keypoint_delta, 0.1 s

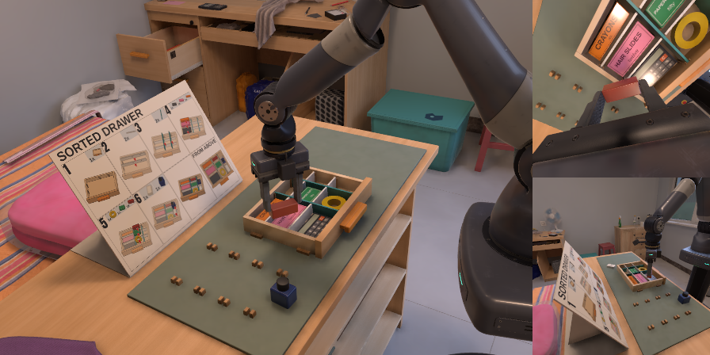R -9 628 901, 0 100 -1, 93 0 37, 60. Base. Camera 741, -4 53 85, 100 7 0

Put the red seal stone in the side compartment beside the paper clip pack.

R508501570515500487485499519 B500500500
